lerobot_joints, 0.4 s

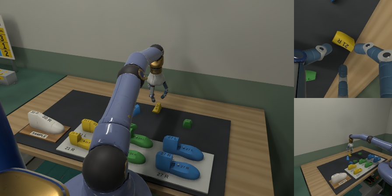R joints -15 70 -28 33 27 77 6, 723 82 98, 7 -1 -100, 99 -11 7, 46, tips 0 -31 146, 27 15 146, -27 16 146. Torso joints 564. Base. Camera -283 -235 731, 80 29 -52, 34 -94 0
{"j1.pos": -15.0, "j2.pos": 70.1, "j3.pos": -28.5, "j4.pos": 32.8, "j5.pos": 26.7, "j6.pos": 76.8, "j7.pos": 6.3, "grip.pos": 32, "thumb_x.pos": 0.0, "thumb_y.pos": -31.0, "thumb_z.pos": 146.4, "index_x.pos": 27.0, "index_y.pos": 15.4, "index_z.pos": 146.1, "middle_x.pos": -26.9, "middle_y.pos": 15.6, "middle_z.pos": 146.3, "t1.pos": 564.2, "forward.pos": 0.0, "left.pos": 0.0, "turn_left.pos": 0.0}

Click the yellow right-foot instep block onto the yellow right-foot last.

{"j1.pos": -15.1, "j2.pos": 70.7, "j3.pos": -28.2, "j4.pos": 33.9, "j5.pos": 26.8, "j6.pos": 75.0, "j7.pos": 6.0, "grip.pos": 33, "thumb_x.pos": 0.0, "thumb_y.pos": -31.3, "thumb_z.pos": 146.5, "index_x.pos": 27.3, "index_y.pos": 15.7, "index_z.pos": 146.2, "middle_x.pos": -27.3, "middle_y.pos": 15.7, "middle_z.pos": 146.4, "t1.pos": 564.1, "forward.pos": 0.1, "left.pos": -0.1, "turn_left.pos": 0.0}
